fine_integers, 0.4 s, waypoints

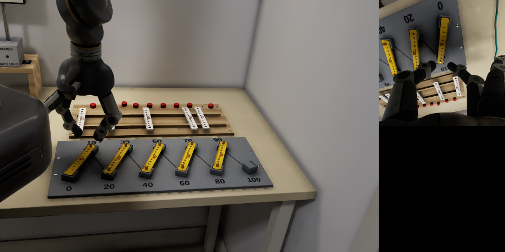R 416 87 65, 0 3 -100, -31 95 2, 26, tips 0 -26 176, 30 122 160, 0 23 178, -30 124 158. Camera -144 -406 520, 79 35 -50, 45 -89 10
41628,8683,6505,-4875,30992,398,2605,0,-2589,17585,3034,12157,15981,0,2346,17798,-3034,12363,15803

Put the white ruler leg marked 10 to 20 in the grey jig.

55876,13226,5857,-9309,30026,380,2631,0,-2620,17570,3034,12275,15836,0,2282,17843,-3034,12516,15636
